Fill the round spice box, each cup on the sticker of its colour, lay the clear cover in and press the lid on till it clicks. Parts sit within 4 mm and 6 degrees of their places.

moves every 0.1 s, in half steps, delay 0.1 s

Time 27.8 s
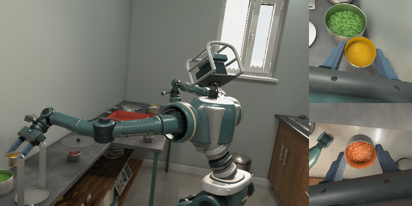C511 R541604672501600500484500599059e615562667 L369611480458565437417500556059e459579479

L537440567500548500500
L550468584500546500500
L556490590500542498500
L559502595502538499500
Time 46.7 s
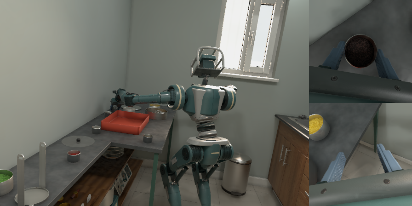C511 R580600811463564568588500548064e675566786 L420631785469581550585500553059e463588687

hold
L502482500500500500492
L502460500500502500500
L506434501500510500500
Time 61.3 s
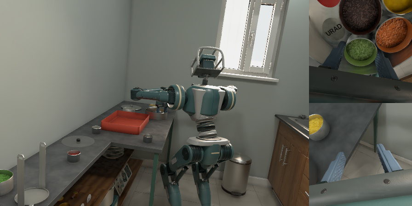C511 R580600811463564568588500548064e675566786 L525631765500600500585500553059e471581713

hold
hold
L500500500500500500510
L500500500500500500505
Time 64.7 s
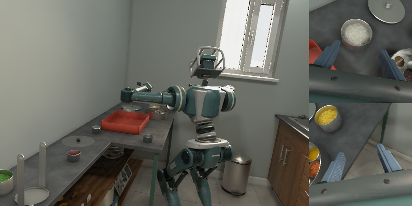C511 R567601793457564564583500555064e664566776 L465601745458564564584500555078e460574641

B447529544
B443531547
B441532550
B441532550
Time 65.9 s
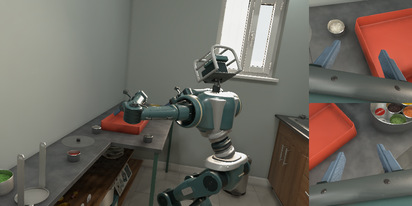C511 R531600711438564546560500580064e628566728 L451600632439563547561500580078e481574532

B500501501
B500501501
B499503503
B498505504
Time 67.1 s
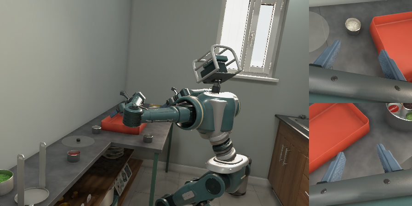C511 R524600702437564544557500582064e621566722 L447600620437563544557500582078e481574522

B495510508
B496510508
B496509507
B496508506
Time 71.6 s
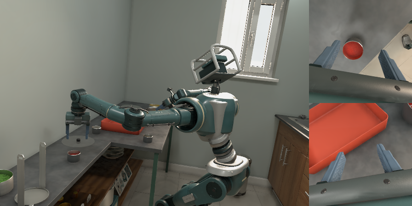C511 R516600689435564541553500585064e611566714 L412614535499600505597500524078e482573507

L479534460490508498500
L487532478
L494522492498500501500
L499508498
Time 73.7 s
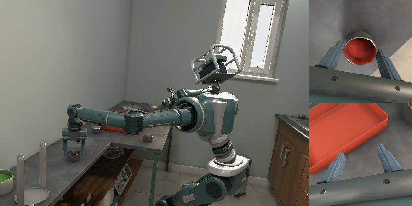C511 R516600689435564541553500585064e611566714 L414631529500600500598500521059e484576504

hold
hold
R495504478498500493503 L500486500500500500492
R489510454493498486506 L500466502
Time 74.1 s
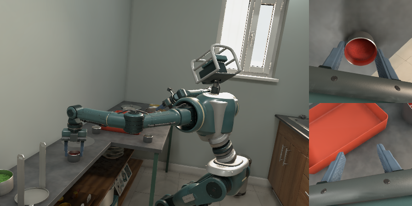C511 R516601689435564541553500585065e611566714 L414631529500600500598500521059e484576504

R483514428487498478500 L499444504
R480518411482498473505e409478470 L502432509
R476518395481498469500 L508422525
R475518389481496467503 L518422545
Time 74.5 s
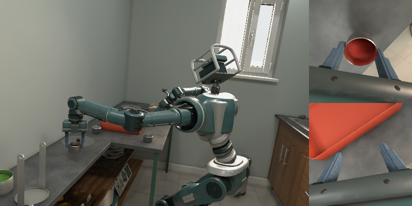C511 R512604672447578532552500586075e596563710 L414619531500600500598500521059e484574504

R476520387481496467500 L525434568
R477520390481496467500 L532454582
R477520390479498466500 L534474589
R478520388479498466500 L537486593
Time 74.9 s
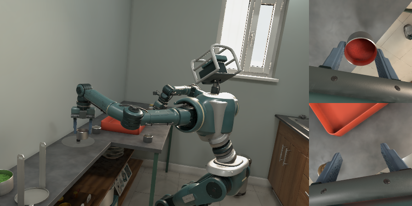C511 R506609645471594517550499587078e569562694 L421606548500600500598500521059e481572508

R478522388480496464500 L539492594e485494527
R481524392478496462500 L538494596e482490533
R483530409482496471500 L537494593
R484534428488498481500 L537494593
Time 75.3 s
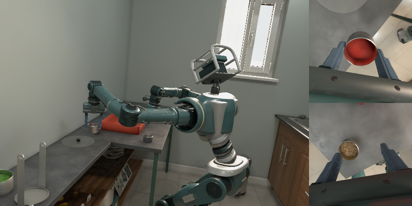C511 R502614623496600502547500588078e554567677 L429604569500600500598500521059e477571515

R490536456494500490500 L535494587
R495534476 L531496577
R498522491 L523496559
L515496539
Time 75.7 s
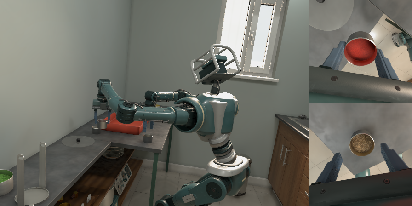C511 R500620616501600500547500588078e551571672 L436603585500600499598500521059e473570524

L508498518
R500500502
hold
hold
hold
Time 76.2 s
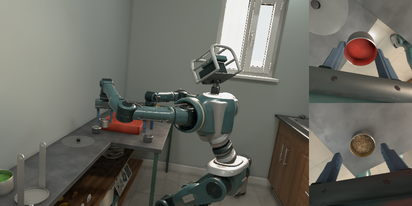C511 R500620616500600500547500588078e551571672 L437603587500600500598500521059e473570525

hold
R502514500
R506530501
R508542502
R505544503500498502497
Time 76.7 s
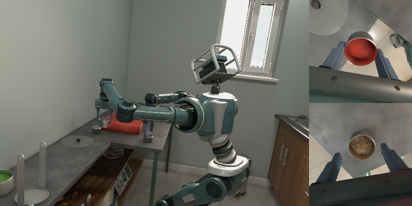C511 R501625617500600500547500588078e551572672 L437603587500600500598500521059e473570525

R502538500
R500530500500500500477
R500518498
hold
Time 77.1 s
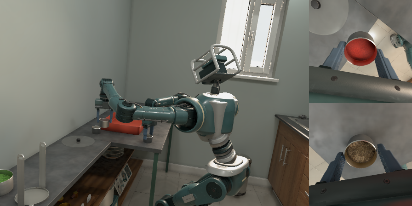C511 R502632617500600499547500588062e552577673 L437603587500600500598500521059e473570525

R500502500
hold
R500502500502500500492
hold
R500498500
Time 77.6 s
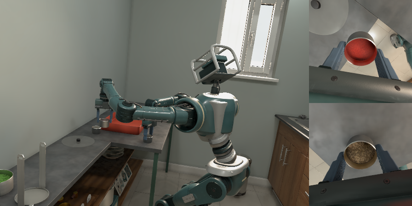C511 R502632617500600500547500588059e552577673 L437603587500600500598500521059e473570525

R500484500500500500500
R500464500
R501442502
R506426510500502500500
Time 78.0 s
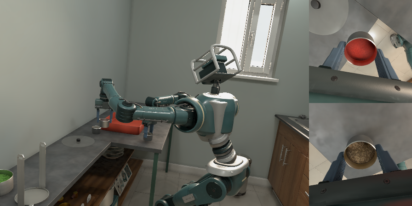C511 R502627617500600500547500588059e552575673 L437603587500600500598500521059e473570525

R519418525
R531418542500504500500
R543436562
R552456574500504498500
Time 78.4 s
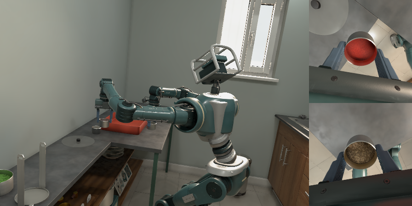C511 R507611623499600500549500587059e555567678 L437603587500600500598500521059e473570525

R560474583
R562486585500502498500e571482573
R561492587500504498500e578476568
R560494584e581486563
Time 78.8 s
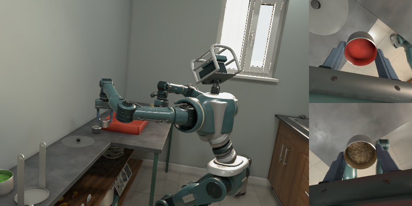C511 R519605641500600500550500586059e568563693 L437603587500600500598500521059e473570525

R561494587500504500500
R560494584500504500500
R557496580500504498500
R551496570500504498500
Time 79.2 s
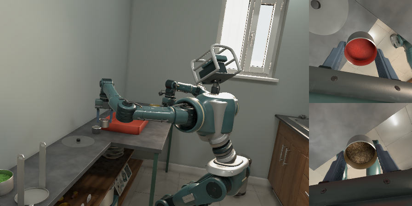C511 R534604661500600500553500585059e592562708 L437603587500600500598500521059e473570525

R539496553
R526496537
R512498519
R503500505500502500500
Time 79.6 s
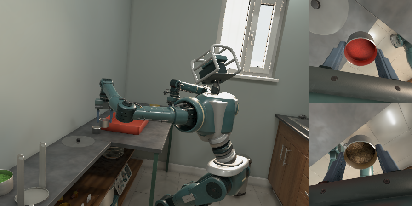C511 R540603670500600500554500584059e600563711 L437603587500600500598500521059e473570525

R500500500
hold
hold
B500497500
B500491501
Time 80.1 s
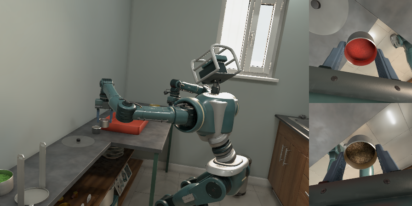C511 R540604670500600500555500584059e601564712 L437603587500600500598500521059e473570526

B501484502
B502479503
B502474503
B501470503
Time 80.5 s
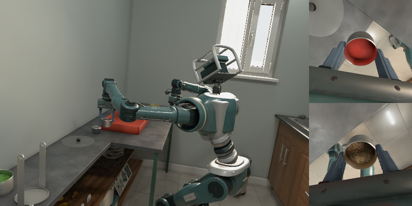C511 R543604674500600500554500584059e604564716 L440603591500600500598500522059e477570529

B501467504
B502465504
B502465504
B502466504
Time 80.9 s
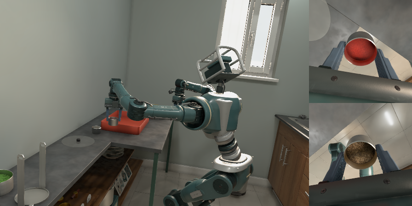C511 R552604686500600500553500585059e613564731 L450603602500600500597500523059e488570542

B502467504
B502470503
B502474503
B501479503
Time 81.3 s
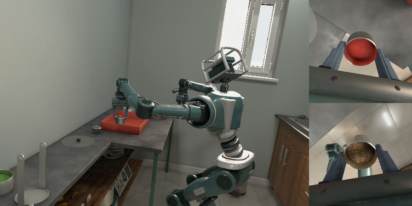C511 R559604697500600500552500585059e619564741 L458603611500600500597500524059e496570551

B501484502
B500491501
B501496500
B505496501
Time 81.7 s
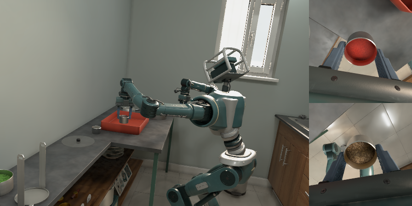C511 R562604701500600500552500585059e621564745 L462603615500600500597500524059e499570555

B512492502
B521486503
B529480504
B536475505
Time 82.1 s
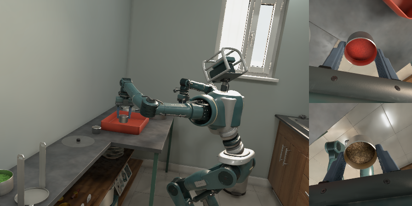C511 R560603706500600500552500586059e619564751 L460603620500600500597500525059e498570559

B541471506
B546468506
B549466507
B551465507
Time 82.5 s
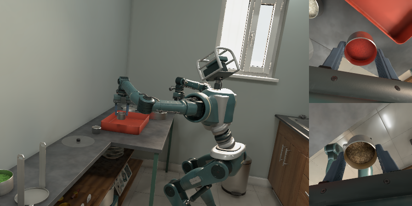C511 R551603729500600500550500587059e608564777 L453603640500600500596500527059e491570583

B552464508
B552465508
B549466507
B546468506
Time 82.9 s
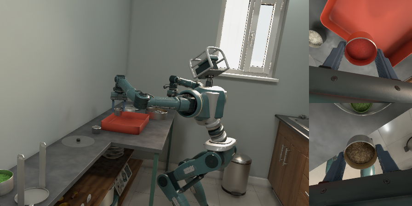C511 R540604753500600500548500588059e596564802 L444603662500600500596500529059e484570606

B542471506
B536476505
B528481504
B521485503
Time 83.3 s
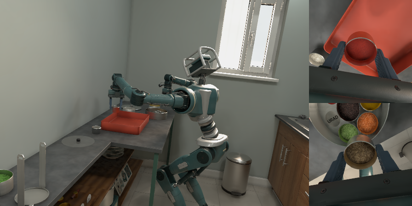C511 R533604770500600500547500588059e589564817 L438603678500600499595500530059e479570620

B514490502
hold
hold
hold
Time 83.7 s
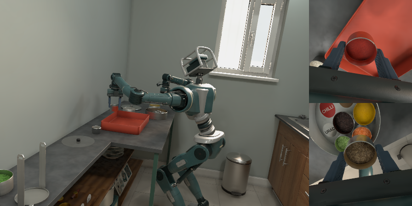C511 R529604777500600500546500589059e586564825 L435603685500600500595500531059e477570627

hold
hold
hold
R482502506500502500500
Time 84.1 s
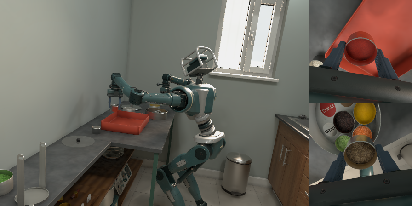C511 R530604777500600500546500589059e586564824 L435603684500600500595500531059e477570626

R461506515500504500500
R437510522500506500500
R421514528500508500500
R417524529500508500500
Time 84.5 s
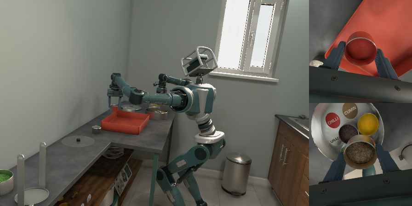C511 R517605781500600500550500587059e579565822 L435603684500600500595500531059e477570626

R425530527500508500500
R450534519
R475532510
R491520502
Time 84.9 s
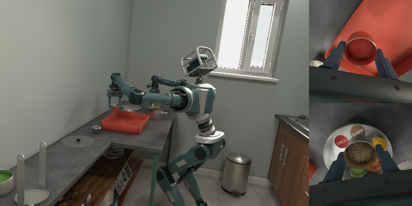C511 R506612785501600500553500585059e573568818 L435603684500600500595500531059e477570626

hold
R500500500
hold
R500500500
R494508501
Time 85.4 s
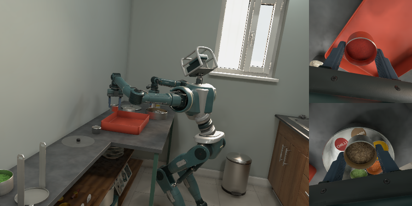C511 R506613786500600500553500585059e573568818 L435603684500600500595500531059e477570626

R487518501
R492532500
R498544500
R500552500
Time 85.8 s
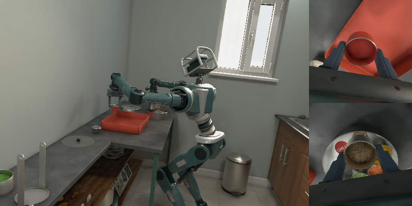C511 R504620786500600500553500585059e572571818 L435603684500600500595500531059e477570626

R500554500
R500542500
R500534500
R500524500
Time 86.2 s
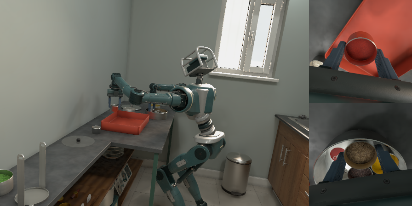C511 R504628786500600500553500585059e572575818 L435603684500600500595500531059e477570626

R500520500
R500510500
hold
hold
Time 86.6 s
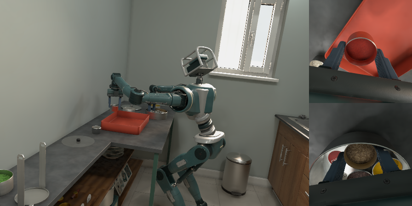C511 R504632786500600500553500585059e572577818 L435603684500600500595500531059e477570626

R500502500500500500510
R500502500500500500505
hold
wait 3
R500482500 L513500515500508500500
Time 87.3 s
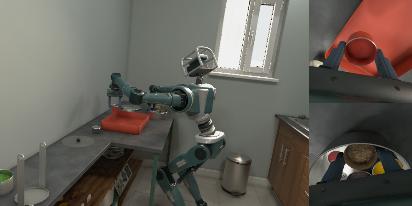C511 R504632786500600500553500585064e572577818 L435603684500600500595500531059e477570626

R500464500 L526500535500516500500
R500450500 L542502557500526500500
R501446502502500500500 L552504572500534500500
R505442512505502505500 L562504583500538500500
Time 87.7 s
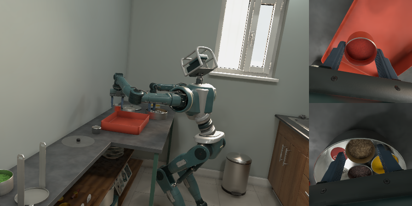C511 R504626786500600500553500585064e572574818 L440603691500600500598500520059e476570629

R514444526507504512500 L566504586500540498500
R527452552515506524500 L565504588500540498500
R540462573521508532500 L565504590502542499500e485494560
R547470586524508535500 L565502590502542500500e488480565
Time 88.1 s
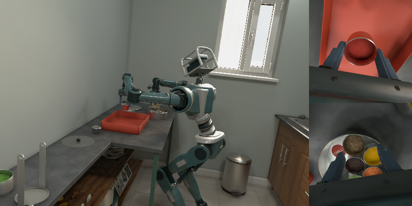C511 R508613794487599509556500583064e584568824 L456605711500600500599500487059e472570643

R551474588525508533500 L565502588500540500500e491476570
R553478589523508530500 L564504585500540500500
R554480589523508530500 L565504588500540498500
R554480591525508533500 L565504588500540498500
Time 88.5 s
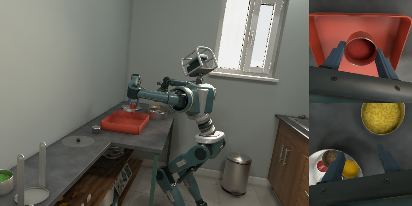C511 R518608810468591525560499580064e603568829 L468605728500600500592500461059e471567655

R553478589527508533500e618510496 L563502587502540500500
R550478584525508531500e610510488 L563504587502540500500
R546480575524508528500e593512481 L565504588502542500500
R533486557518506521500e570508482 L563506587500544500500
